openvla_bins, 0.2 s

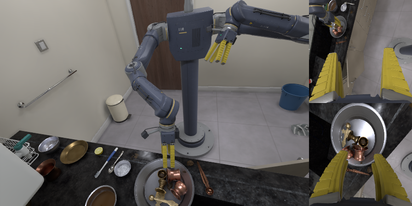R 57 246 652, 4 95 31, -2 -31 95, 69. L 301 -208 763, -36 89 29, -4 -32 95, 110. Camera 717, -16 -78 -61

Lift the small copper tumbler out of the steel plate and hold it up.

129 142 133 128 128 128 157 128 128 128 128 128 128 255
